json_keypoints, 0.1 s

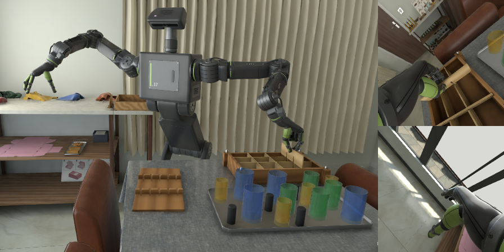R 354 -524 1008, 0 0 -100, 78 -63 0, 96, tips 15 -12 123, 21 106 124, 4 106 125, -13 107 122, -28 104 102. L 220 635 855, 0 4 -100, 42 -91 -4, 0, tips 16 -40 123, 22 -56 124, 4 -55 123, -10 -40 66, -21 -39 60. Base. Camera 1454 669 1219, -91 -35 -24, -37 93 4
{"right": {"points": [353.5, -523.9, 1128.1, 308.6, -487.7, 1007.9, 399.1, -560.3, 1008.3], "thumb": [15.0, -12.0, 123.1], "index": [21.1, 105.7, 124.2], "middle": [4.0, 106.3, 125.3], "ring": [-12.5, 106.7, 121.6], "little": [-28.1, 104.4, 102.2]}, "left": {"points": [219.7, 629.3, 975.3, 223.9, 625.5, 855.0, 215.5, 643.7, 855.8], "thumb": [15.5, -40.4, 122.8], "index": [22.2, -55.9, 124.2], "middle": [4.2, -54.6, 122.7], "ring": [-9.6, -40.0, 66.1], "little": [-21.1, -39.1, 59.5]}, "base": [0.0, 0.0, 0.000]}

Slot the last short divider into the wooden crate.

{"right": {"points": [353.9, -523.6, 1128.1, 308.8, -487.4, 1008.0, 399.3, -560.0, 1008.2], "thumb": [14.9, -12.0, 123.1]}, "left": {"points": [221.2, 629.9, 971.6, 224.8, 626.0, 851.3, 216.3, 644.3, 852.1], "thumb": [16.5, -48.4, 120.2], "index": [21.7, -51.5, 122.5], "middle": [4.4, -51.0, 121.0], "ring": [-9.7, -40.1, 65.3], "little": [-20.8, -39.2, 58.9]}, "base": [0.0, 0.1, 0.000]}
